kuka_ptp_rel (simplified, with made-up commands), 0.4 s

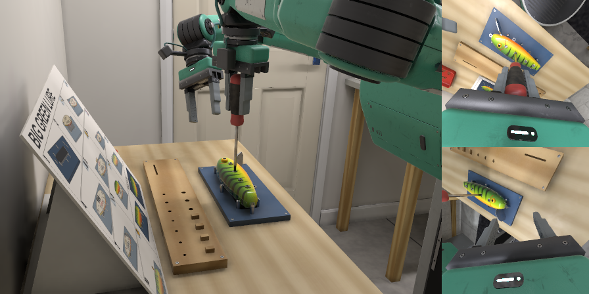R joints 102 66 -97 116 -64 68 -164, 513 -240 111, 0 50 -86, 50 -75 -44, 70. L joints 105 12 -86 100 105 -94 -67, 490 -61 175, 0 0 -100, -41 91 0, 29. Torso joints 569. Base. Camera 747 725 387, -26 -90 -34, -96 27 3

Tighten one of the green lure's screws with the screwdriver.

R: PTP_REL {A1 -0.08, A2 0.00, A3 -0.05, A4 0.00, A5 -0.06, A6 -0.09, A7 -0.04}
L: PTP_REL {A1 -3.38, A2 -0.47, A3 3.59, A4 -0.12, A5 -2.82, A6 -3.44, A7 -50.43}
L: GRIP(18.7)
SET_torso({t1 0.9})
